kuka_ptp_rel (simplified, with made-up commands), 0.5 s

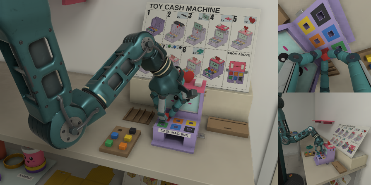R joints -18 5 117 -21 -79 -141, 473 95 70, 17 13 -98, -92 37 -11, 17, tips 0 -16 152, 14 8 151, -16 9 152. Torso joints 662. Base. Camera 31 -450 456, 49 77 -42, 85 -52 3

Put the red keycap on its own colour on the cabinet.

GRIP(24.4)
SET_thumb({thumb_x 0.0, thumb_y -9.5, thumb_z 2.5})
SET_index({index_x 9.2, index_y 4.9, index_z 3.2})
SET_middle({middle_x -10.9, middle_y 6.3, middle_z 3.8})
